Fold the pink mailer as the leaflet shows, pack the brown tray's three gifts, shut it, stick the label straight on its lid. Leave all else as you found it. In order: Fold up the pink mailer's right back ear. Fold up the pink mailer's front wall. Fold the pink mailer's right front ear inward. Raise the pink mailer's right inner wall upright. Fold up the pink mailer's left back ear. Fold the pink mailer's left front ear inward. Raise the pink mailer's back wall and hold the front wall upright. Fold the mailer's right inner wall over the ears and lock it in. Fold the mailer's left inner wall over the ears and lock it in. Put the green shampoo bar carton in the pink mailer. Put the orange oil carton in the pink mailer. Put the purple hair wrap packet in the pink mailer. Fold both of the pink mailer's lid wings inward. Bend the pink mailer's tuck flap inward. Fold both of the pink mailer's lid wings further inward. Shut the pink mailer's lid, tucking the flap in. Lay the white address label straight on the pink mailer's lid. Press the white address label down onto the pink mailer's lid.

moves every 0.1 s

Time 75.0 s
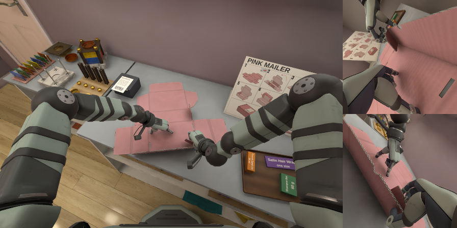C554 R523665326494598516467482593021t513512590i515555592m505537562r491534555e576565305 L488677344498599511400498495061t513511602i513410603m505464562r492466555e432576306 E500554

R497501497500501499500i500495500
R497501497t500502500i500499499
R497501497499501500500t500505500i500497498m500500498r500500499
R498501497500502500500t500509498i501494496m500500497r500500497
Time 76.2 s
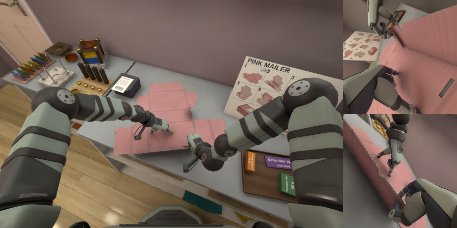C554 R521666323495599516471483594005t514523590i516545590m505537555r491534549e575568306 L488677344498599511400498495061t513511602i513410603m505464562r492466555e432576306 E500554

Ri500496499r500501498
Rt500503499
Rt500504498i501494497m500500499r500501499
Rt500505498i501493497r500501499
Rt501505497i502492496
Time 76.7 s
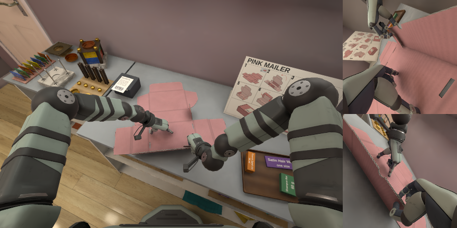C554 R521665323495598517471483594004t514525590i516545591m505537553r491536548e575568306 L488677344498599511400498495061t513511602i513410603m505464562r492466555e432576306 E500554

Rt500503499i501495498
Rt500500499i500499499
Rt498499500i497500499r500499501
hold
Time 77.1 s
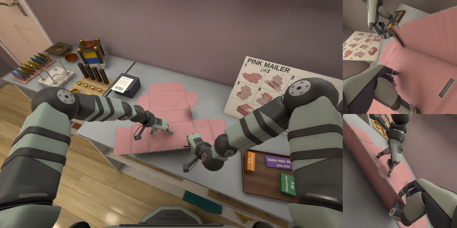C554 R521666323495598517471483594004t515525590i516546591m505537553r491536547e575568306 L488677344498599511400498495061t513511602i513410603m505464562r492466555e432576306 E500554

Rt500498500i500501500
Rt500498500i500502500
Rt499495500i499505500 Li511503501
Rt499493501i498513500m500499504r500499503
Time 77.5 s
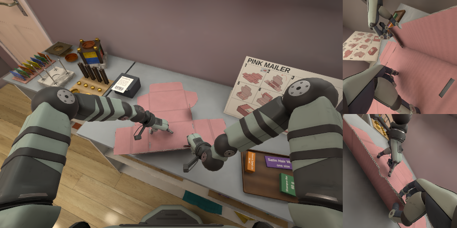C554 R521666323495599516471483594008t514522591i516548591m505537553r491535548e575568306 L488677344498599511400498495061t513511602i513410603m505464562r492466555e432576306 E500554

Rt499491501i497518500m500499506r500499505
Rt498490501i498521499m500499507
Rt499489503i498515499m500500505r500500504
Ri499506500r500500503
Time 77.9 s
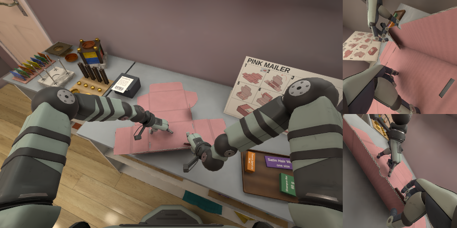C554 R521665323495598517471483594030t512510592i513570591m505536558r491534553e575568306 L488677344498599511400498495061t512511602i513410603m505464562r492466555e432576307 E500554

Rt501497501i500500501m500500504
Rt500501499i500498501m500501505
R500501501t500502497
R500500501t500502498m499501506
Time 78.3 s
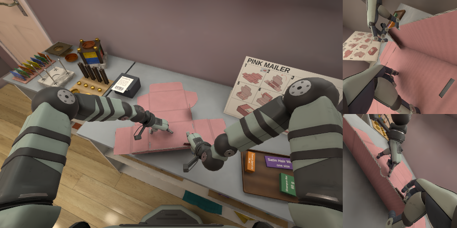C554 R521665323495598517471483594033t512508593i513570591m506536560r491534555e575567306 L488677344498599511400498495061t513511602i513410603m505464562r492466555e432576307 E500554

R500496502t500501498m499501506
R501490503m499501506 Li510503501
R502485504m500501502
R503480504500499500500m500500498
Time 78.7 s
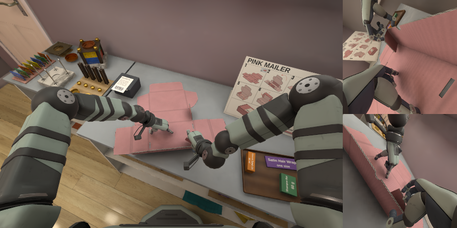C554 R522661323495599516471483594032t513509591i513570592m505537566r491534555e577564305 L488677344498599511400498495061t513511602i513410603m505464562r492466555e432576306 E500554

R507480505499497500500m501499496
R513483508499493499500
R519488511498488499500
R523492514498485499500
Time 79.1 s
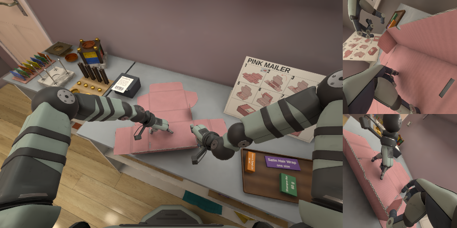C554 R527654326495599514461485591032t512509591i513570592m506536563r491534555e586556300 L488677344498599511400498495061t513511602i513410603m505464562r492466555e433576306 E500554

R526493515498482499500
R526494515498481499500
R526494515498481499500
R526494515498482498500e517497484 Li511503501
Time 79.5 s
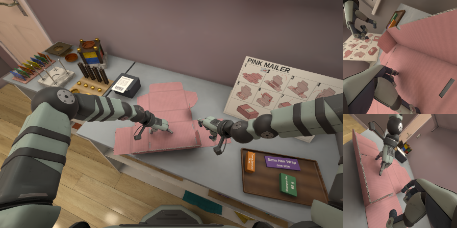C554 R537651333493599510438487578032t512509591i513570592m506536563r491534555e598552291 L488677344498599511400498495062t513511602i513410603m505464562r492466555e432576306 E500554

R525494515498482498500 Li511503501
R525495515498481499500 Li511503501
R524498515498481499500
R521505513498482500500
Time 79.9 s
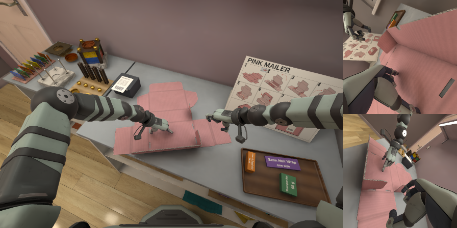C554 R548648339493600506419490558032t512509591i513570592m506536563r491534555e602551287 L488677344498599511400498495062t513511602i513410603m505464562r492466555e432576306 E500554

R518512511499482501500 Li511503501
R517518509500482502500 Li511503501
R516521509500482502500 Li511503501
R514522509500482502500 Li511503501
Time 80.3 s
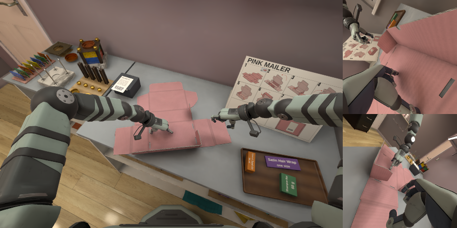C554 R556655344489599503407489534032t512509591i513570592m506536563r491534555e600559291 L488677344498599511400499495062t513511602i513410603m505464562r492466555e432576306 E500554

R514522509500482503500 Li511503501
R515522509501482503500 Li511503501
R515522509501482502500 Li511503501
R514522509501482502500 Li511503501
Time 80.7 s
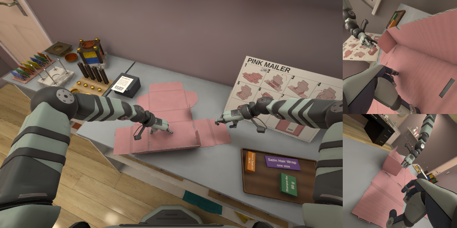C554 R562664347485599501401485508032t512509591i513570592m506536563r491534555e596574296 L488677344498599511400499495062t513511602i513410603m505464562r492466555e432576306 E500554

R512522508500484502500 Li511502501
R510523505500488501500
R506522503500492501500
R502517501
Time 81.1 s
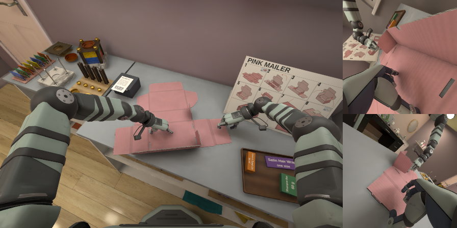C554 R566673350483599498402483488032t512509591i513570592m506536563r491534555e590593297 L488677344498599511400499495062t513511602i513410603m505464562r492466555e432576306 E500554

R501511500
hold
hold
R499500501
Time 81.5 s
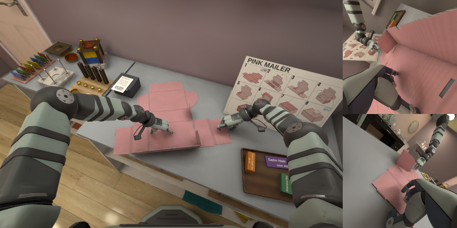C554 R566676350483598497402483488032t512509591i513570592m506536563r491534555e588597297 L488677344498599511400499495062t513511602i513410603m505464562r492466555e432576306 E500554

hold
hold
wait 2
R499499500
R498499500
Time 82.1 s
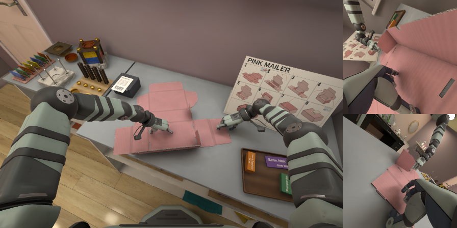C554 R566676350483598498402483488032t512509591i513570592m506536563r491534555e588597297 L488677344498599511400499495062t513511602i513410603m505464562r492466555e432576306 E500554

hold
hold
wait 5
R500501500
hold
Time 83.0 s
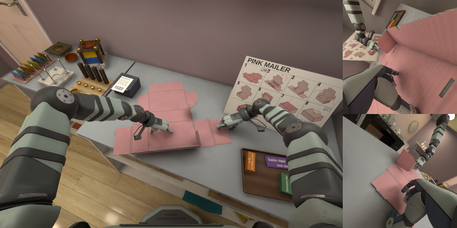C554 R566676350483599498402483488032t512509591i513570592m506536563r491534555e588597297 L488677344498599511400499495062t513511602i513410603m505464562r492466555e432576306 E500554

R499501500
R498502500
R497502499
R496501499
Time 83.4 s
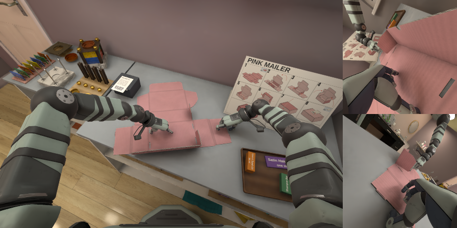C554 R565677350483599498402483488032t512509591i513570592m506536563r491534555e588598297 L488677344498599511400499495062t513511602i513410603m505464562r492466555e432576306 E500554

R495501499
R494502499
hold
R496502500
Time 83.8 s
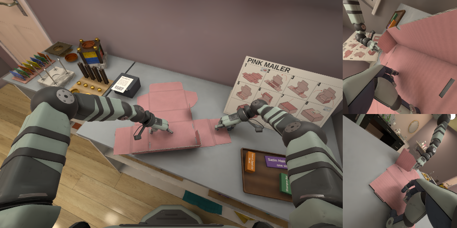C554 R564677350483599498402483488031t512509591i513570592m506536563r491534555e588597297 L488677344498599511400499495062t513511602i513410603m505464562r492466555e432576306 E500554

R497502499500500500500
hold
Rt501500500
hold
hold
Li511502501
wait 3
R497501499
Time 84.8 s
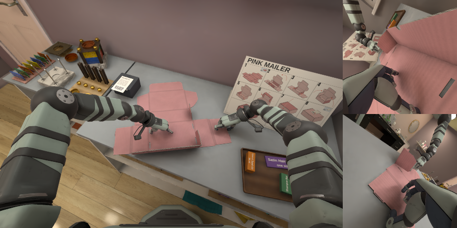C554 R564677350483599498402483488031t512509591i513570592m506536563r491534555e588597297 L488677344498599511400499495062t513511602i513410603m505464562r492466555e432576306 E500554

R495501499
Rt501500500
R496502499
Li511502501
hold
hold
Rt500502500
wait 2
R496502498
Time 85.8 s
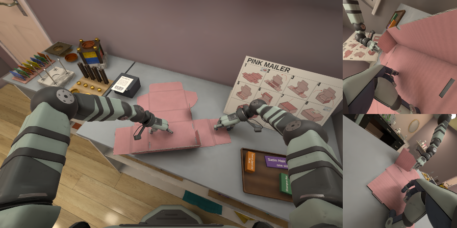C554 R563677350484599498402483488032t513508591i513570592m506536563r491534555e587596298 L488677344498599511400499495062t513511602i513410603m505464562r492466555e432576306 E500554

R495502498
R494501498t499502499
Rt499503499
hold
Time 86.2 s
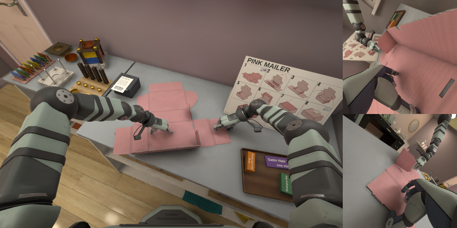C554 R563677350484599498402484488033t512508591i513570592m506536563r491534555e587595298 L488677344498599511400499495062t513511602i513410603m505464562r492466555e431576306 E500554

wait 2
Rt500504499
hold
R498499500500500500500
R494499499500499501500
R490497499t501504499
R488491498
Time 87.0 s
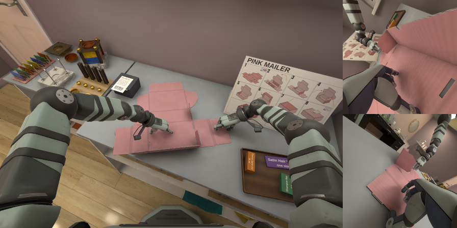C554 R562676350483599498402483488033t513508592i513570592m506536563r491534555e588595298 L487677344498599511400499495062t513511602i513410603m505464562r492466555e431576306 E500554

R487484498499499501500t500505498 Li511502500
R482478498t500506497
R475475497 Li511501500
R467474496t499509496 Li511501500
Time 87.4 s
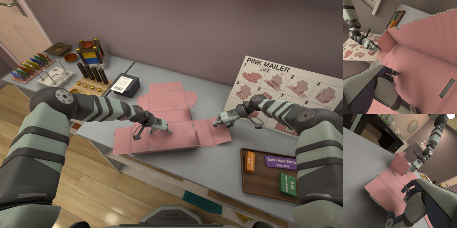C554 R559668350484599498402484489036t514505593i513570592m506536563r491534555e589583299 L487677344498599511400499495062t513511602i513410603m505464562r492466555e430576306 E500554

R459478495 Li511501500
R453487494t498511496 Li511501500
R453498493t497509497 Li511501500
R461508495499499502500t497503498 Li511501500
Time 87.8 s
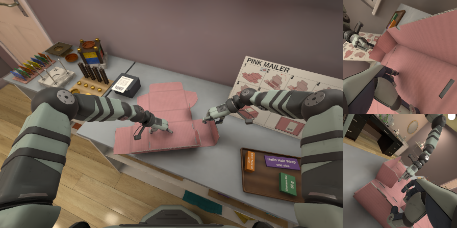C554 R544659348484599498402484488024t513516589i513570592m506536563r491534555e586572303 L488677345498599511400499495061t512511602i513410603m505464562r492466555e432576307 E500554

R473508498t498498499 L497520490i511501500
R486504498t499497500
Rt500495501 L497519490
Rt500494501
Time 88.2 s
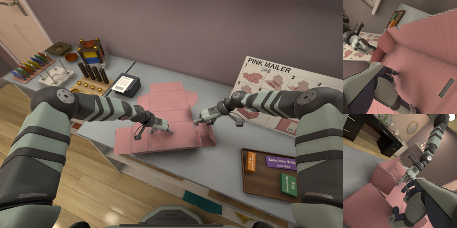C554 R537661346483598498402482487025t511515589i513570592m506536563r491534555e583572303 L488677344498599511400498495061t512511602i513410603m505464562r492466555e432576306 E500554

R500501500t501494501
Rt501494500
Rt502494500
Rt502493500
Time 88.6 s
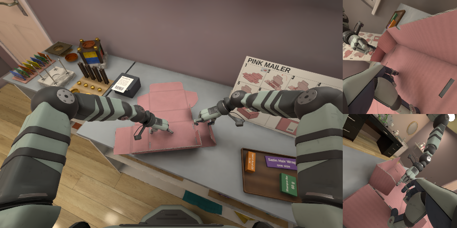C554 R537660347482598498402482487028t511512590i513570592m506536563r491534555e583572304 L488677344498599511400498495061t512511602i513410603m505464562r492466555e432576306 E500554

hold
Rt502494500
Rt502494499 Lt498494501
hold
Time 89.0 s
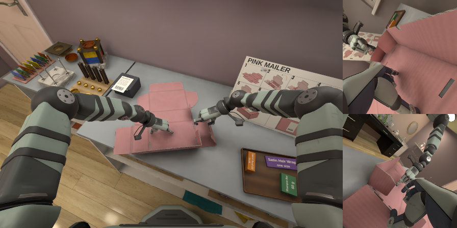C554 R537660347483598498402482487030t512510591i513570592m506536563r491534555e583571304 L488677344498599511400498495061t512511602i513410603m505464562r492466555e433576307 E500554

Rt502494499
Rt503494499
hold
Rt503494499
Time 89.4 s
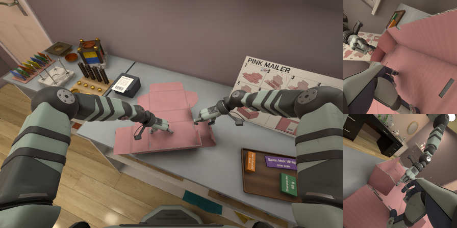C554 R537660347483598498402483487031t512510591i513570592m506536563r491534555e583571304 L488677344498599511400498495061t512511602i513410603m505464562r492466555e433576307 E500554

Rt503494499
Li511502500
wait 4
Lt499494501
hold
hold
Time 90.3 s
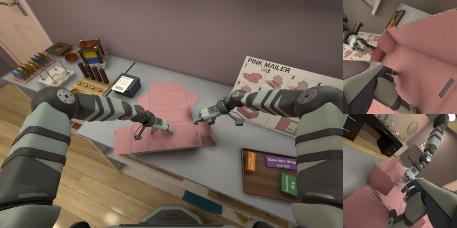C554 R537659347483598499402483487032t513509591i513570592m506536563r491534555e583571304 L488677344498599511400498495061t512511602i513410603m505464562r492466555e433576307 E500554

hold
hold
Rt503495498
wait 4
R506507499t501503499i500496500
R508507500499501499500t501505499i501495500
R510508500
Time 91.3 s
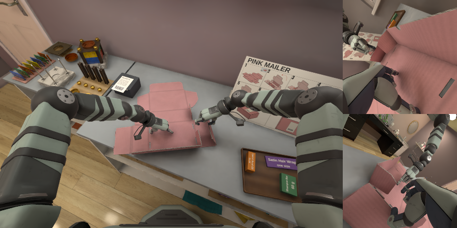C554 R538660347484599498402484487024t512515590i513566592m506536563r491534555e583571303 L488677344498599511400498495061t513511602i513410603m505464562r492466555e433576306 E500554

R510506500499500499500t501502500i500495500
R511506500499500499500t501501501i500495500
R509503501500500499500t500497501i501495500
R509502501i501495500
